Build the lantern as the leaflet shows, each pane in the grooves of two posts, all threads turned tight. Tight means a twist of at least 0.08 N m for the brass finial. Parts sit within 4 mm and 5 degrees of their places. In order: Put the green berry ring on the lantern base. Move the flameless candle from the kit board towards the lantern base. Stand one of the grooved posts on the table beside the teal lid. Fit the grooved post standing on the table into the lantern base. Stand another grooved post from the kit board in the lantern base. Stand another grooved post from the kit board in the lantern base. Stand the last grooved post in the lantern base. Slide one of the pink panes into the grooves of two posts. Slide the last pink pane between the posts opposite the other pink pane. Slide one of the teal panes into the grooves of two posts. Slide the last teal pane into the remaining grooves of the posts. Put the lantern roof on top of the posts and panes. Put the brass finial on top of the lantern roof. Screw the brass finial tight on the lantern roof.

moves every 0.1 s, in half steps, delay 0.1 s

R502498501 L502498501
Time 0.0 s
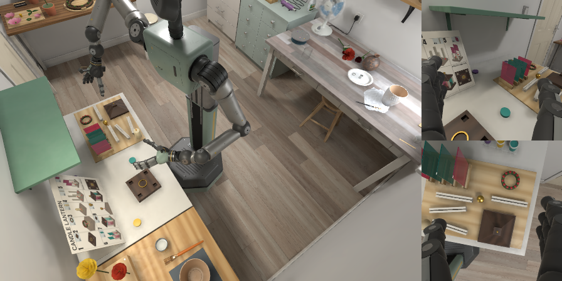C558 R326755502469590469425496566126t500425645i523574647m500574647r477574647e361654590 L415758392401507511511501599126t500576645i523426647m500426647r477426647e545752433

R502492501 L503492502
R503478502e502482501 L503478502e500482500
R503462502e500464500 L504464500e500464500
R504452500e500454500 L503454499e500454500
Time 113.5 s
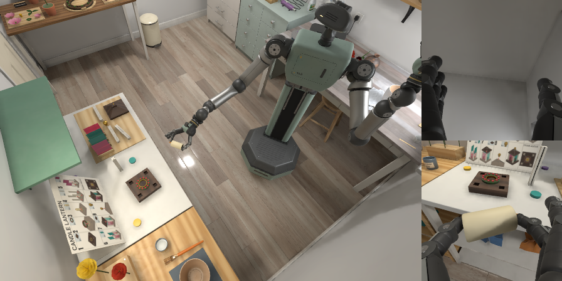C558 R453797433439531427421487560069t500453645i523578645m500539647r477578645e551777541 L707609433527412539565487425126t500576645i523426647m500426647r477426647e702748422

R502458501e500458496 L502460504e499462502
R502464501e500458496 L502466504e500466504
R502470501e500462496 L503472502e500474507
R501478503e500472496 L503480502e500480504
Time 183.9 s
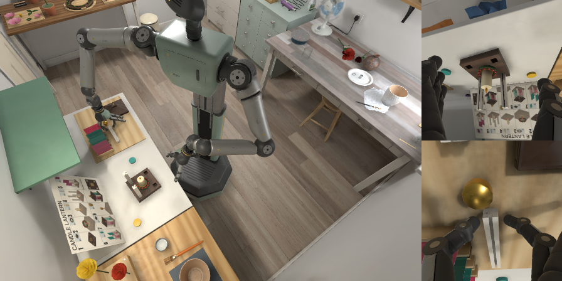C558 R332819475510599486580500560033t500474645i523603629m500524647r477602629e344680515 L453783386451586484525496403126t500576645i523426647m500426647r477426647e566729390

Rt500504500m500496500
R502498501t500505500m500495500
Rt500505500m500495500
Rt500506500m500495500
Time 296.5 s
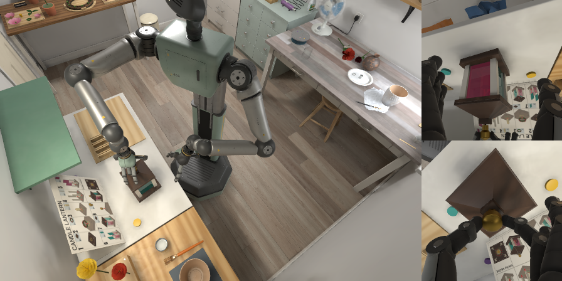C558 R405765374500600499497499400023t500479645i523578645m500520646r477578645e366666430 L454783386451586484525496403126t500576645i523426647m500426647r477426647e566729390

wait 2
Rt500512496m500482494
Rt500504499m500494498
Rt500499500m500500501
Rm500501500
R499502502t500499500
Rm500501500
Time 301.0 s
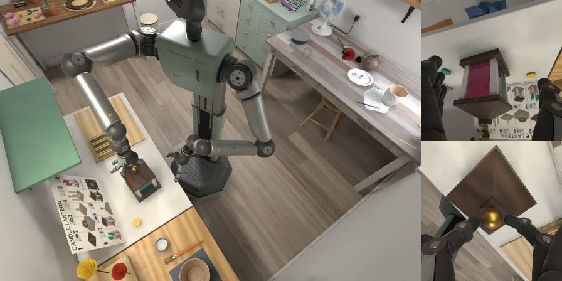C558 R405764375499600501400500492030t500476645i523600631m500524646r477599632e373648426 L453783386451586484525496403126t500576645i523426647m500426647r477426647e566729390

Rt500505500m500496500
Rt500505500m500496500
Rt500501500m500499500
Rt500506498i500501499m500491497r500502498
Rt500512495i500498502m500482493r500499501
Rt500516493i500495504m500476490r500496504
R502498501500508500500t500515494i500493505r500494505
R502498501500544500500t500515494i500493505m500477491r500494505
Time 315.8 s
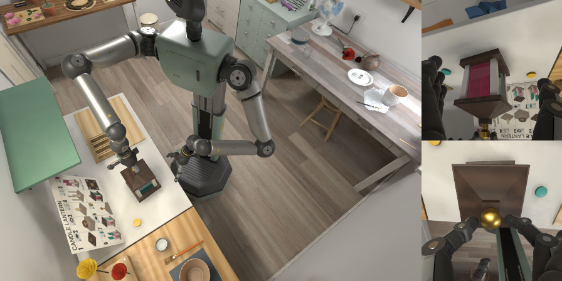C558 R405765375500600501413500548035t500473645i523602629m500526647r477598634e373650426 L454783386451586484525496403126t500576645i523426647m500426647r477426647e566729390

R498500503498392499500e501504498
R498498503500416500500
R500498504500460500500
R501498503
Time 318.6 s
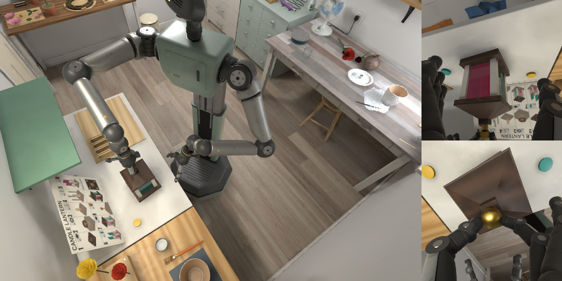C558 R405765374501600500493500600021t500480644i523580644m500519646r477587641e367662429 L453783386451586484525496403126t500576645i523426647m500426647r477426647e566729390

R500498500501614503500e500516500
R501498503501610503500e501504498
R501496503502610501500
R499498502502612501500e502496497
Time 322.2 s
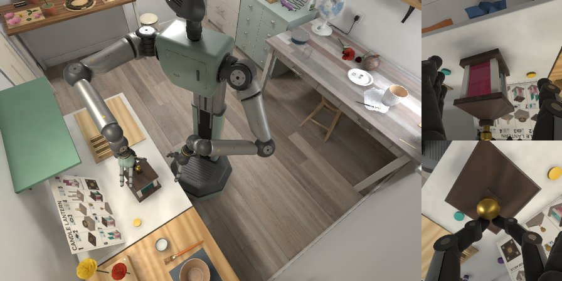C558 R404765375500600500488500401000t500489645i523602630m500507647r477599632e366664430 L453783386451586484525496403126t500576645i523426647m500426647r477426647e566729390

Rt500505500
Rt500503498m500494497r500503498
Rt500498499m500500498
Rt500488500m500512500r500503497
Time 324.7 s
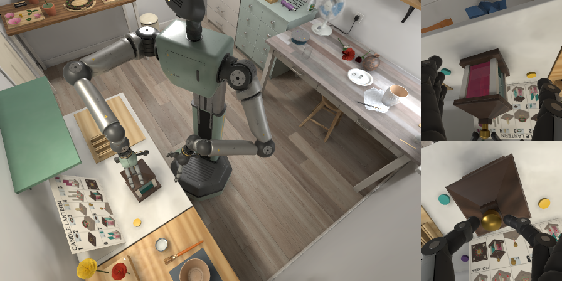C558 R406765375500600500536500407031t500475645i523602629m500523647r477603629e367661428 L453783386451586484525496403126t500576645i523426647m500426647r477426647e566729390

Rm500495500
Rt500505500m500495500
Rt500504499m500493498r500499501
Rt500514495i500496504m500478491r500495504
Rt500523489i500494505m500465481r500494505
R499500502500514500500t500526487i500494505m500462478r500494505
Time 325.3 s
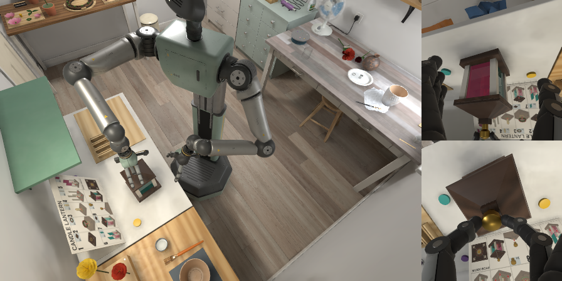C558 R406765375500600500536500407022t500479645i523600632m500518646r477599632e367661428 L453783386451586484525496403126t500576645i523426647m500426647r477426647e566729390

R499498502500540500500t500527487i500494505m500462478r500494505
R501498503500546500500t500526488i500494505m500462479r500494505
R501498503500526500500i500493505r500493505
Rr500493504
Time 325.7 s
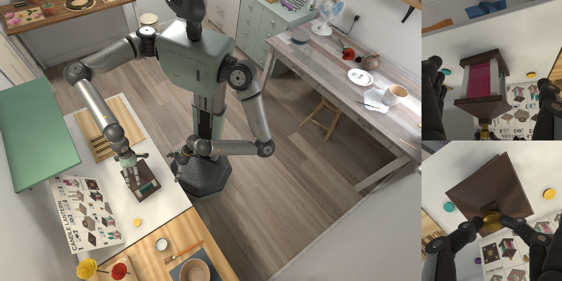C558 R406765374500600500513500401021t500480644i523594637m500518646r477594637e367663429 L454783386451586484525496403126t500576645i523426647m500426647r477426647e566729390

Rr500493504
Ri500496502r500493504
R499498502500494500500i500495503r500493504
R501498503500484500500i500495503r500493504
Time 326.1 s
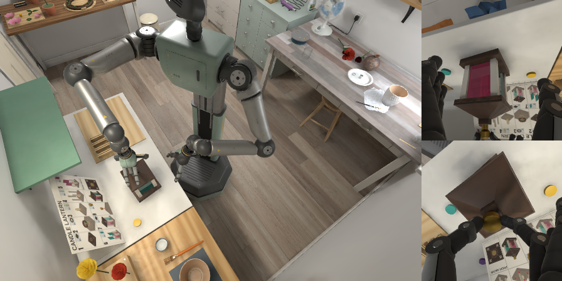C558 R406765374500600500514500401021t500480644i523588641m500518646r477585642e367663429 L454783386451586484525496403126t500576645i523426647m500426647r477426647e566729390

R501498503500484500500i500495503
R501498503500490500500
Rt500520492m500469485r500498501
Rt500514495i500497501m500478491r500497501
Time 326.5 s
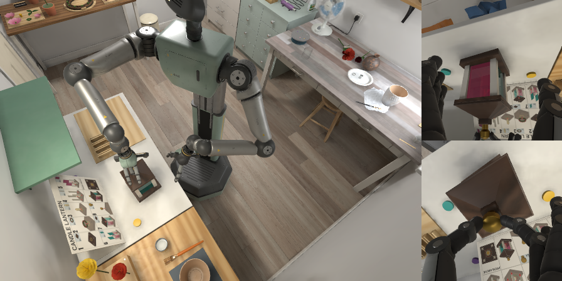C558 R406765374500600500523500403021t500480644i523583643m500518646r477580645e367663429 L453783386451586484525496403126t500576645i523426647m500426647r477426647e566729390

Rt500511496i500498501m500482493r500498501
R501498503500498500500
R501498503500492500500i500498500r500499500e505494496
R501498503500490500500t500512496i500499500r500500499e505494496
Re505496496
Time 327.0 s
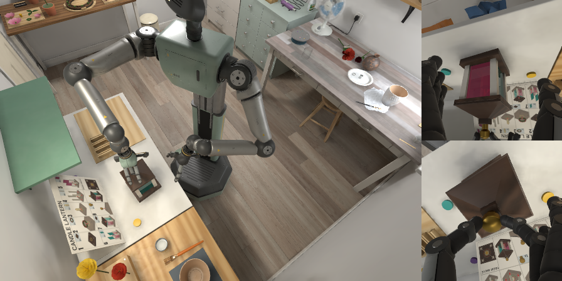C558 R406765375500600500526500404022t500479644i523579645m500519646r477577646e367662429 L453783386451586484525496403126t500576645i523426647m500426647r477426647e566729390

Ri500499500
hold
hold
hold
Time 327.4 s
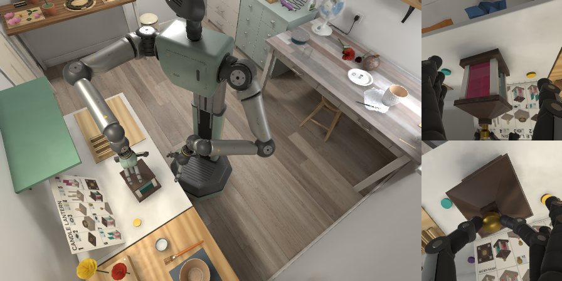C558 R406765374500600500528500404022t500479644i523578645m500518646r477577645e367661428 L454783386451586484525496403126t500576645i523426647m500426647r477426647e566729390

Rt500506498m500491497
Rt500501500m500499500
Rt500499500m500501500
hold
Rt500499500m500500499
Rt500499500i500502499m500501500r500502499
Rt500495500i500505498m500506500r500504498
Rt500490500i500512494m500510500r500514493
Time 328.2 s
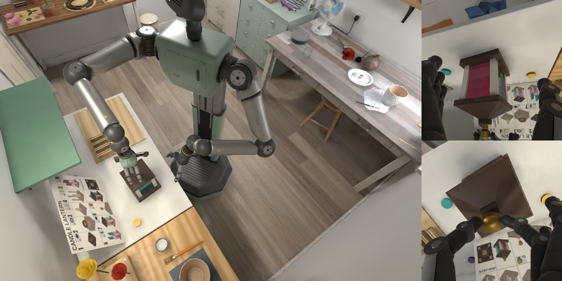C558 R406765374500600500528500404028t500476645i523579644m500522646r477579644e367661428 L454783386451586484525496403126t500576645i523426647m500426647r477426647e566729390

Rt500489500i500514492r500515492
Rt500494500i500513492m500506500r500517489
Ri500513491r500512492
Ri500510493r500509493
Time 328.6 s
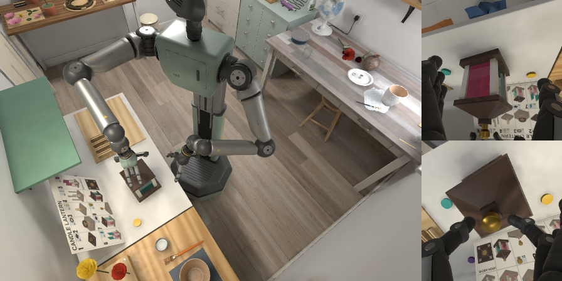C558 R406765374500600500528500404045t500467645i523595635m500530646r477597634e367661428 L454783386451586484525496403126t500576645i523426647m500426647r477426647e566729390

R501494503i500507494r500505496
R501486503
R500472504
R500458504i500504496r500501499
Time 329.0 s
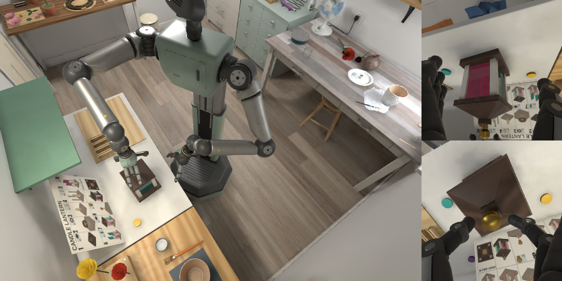C558 R406762375500600500528500404046t500467645i523598633m500531646r477601630e367660429 L453783386451586484525496403126t500576645i523426647m500426647r477426647e566729390

R502446515i500504496
R505440534i500504496e487450520
R508446556e482444529
R511458577e475460537
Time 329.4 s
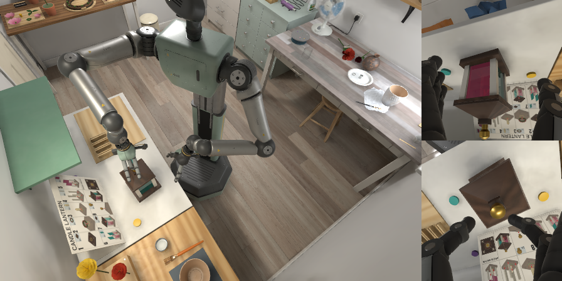C558 R407751381500600500528500404046t500467645i523598633m500531646r477602629e364651434 L453783386451586484525496403126t500576645i523426647m500426647r477426647e566729390

R513470586500500500500
R511482577i500506494
R508490559
R506496536
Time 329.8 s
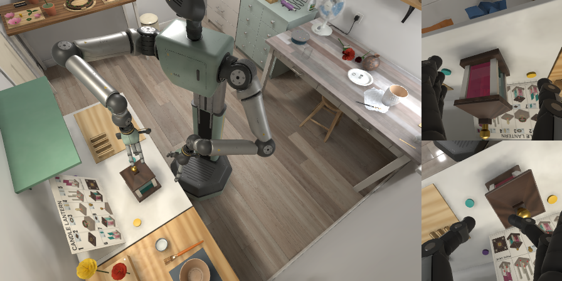C558 R409747397500600499528499404046t500467645i523599633m500531646r477602629e358648442 L453783386451586484525496403126t500576645i523426647m500426647r477426647e566729390

R505498519i500504496
hold
hold
hold
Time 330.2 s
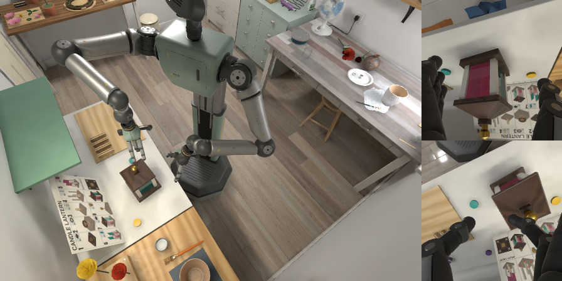C558 R410746399500600500528500404046t500467645i523599633m500531646r477602629e357648442 L453783386451586484525496403126t500576645i523426647m500426647r477426647e566729390

hold
Ri500504496
hold
hold
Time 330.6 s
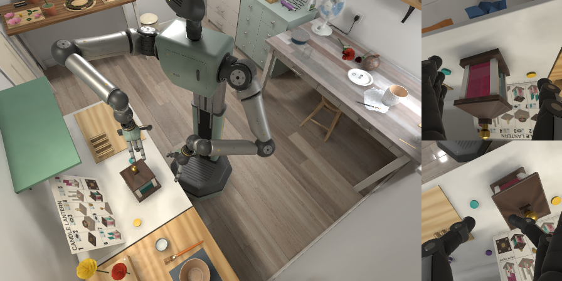C558 R410746399500600500528500404046t500467645i523598633m500531646r477602629e358648442 L453783386451586484525496403126t500576645i523426647m500426647r477426647e566729390

hold
Ri500504496
hold
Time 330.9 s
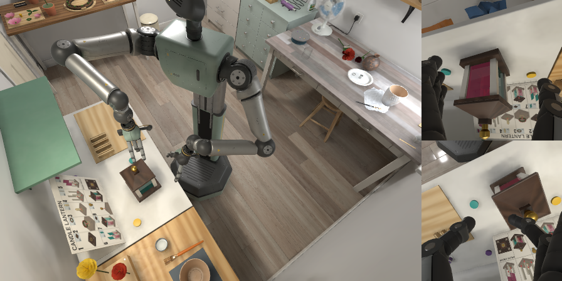C558 R410746399500600500528500404046t500467645i523598633m500531646r477602629e358648442 L453783386451586484525496403126t500576645i523426647m500426647r477426647e566729390

hold
hold
Ri500504496
hold
Ri500506494
hold
hold
Ri500504496
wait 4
Ri500504496
hold
hold
hold
Ri500504496
hold
hold
hold
Ri500504496
done
